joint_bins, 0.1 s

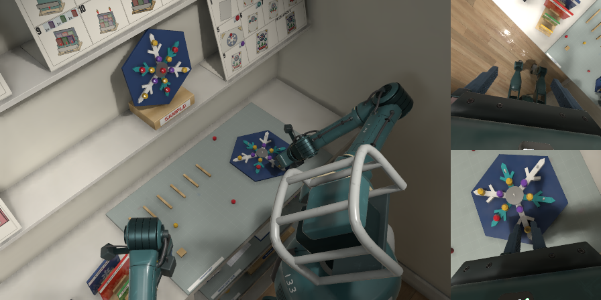R joints 52 118 -102 126 27 -32 90, 232 -550 55, 40 -31 -86, -62 -79 0, 21. L joints 112 32 -77 99 -67 110 -107, 401 115 388, 0 0 -100, 0 -100 0, 110. Torso joints 367. Base. Camera 139 481 1354, 18 -61 -77, -96 -27 -1

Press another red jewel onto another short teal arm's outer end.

122 121 141 121 143 128 118 48 128 128 128 128 128 128 128 255 128 128 128 128
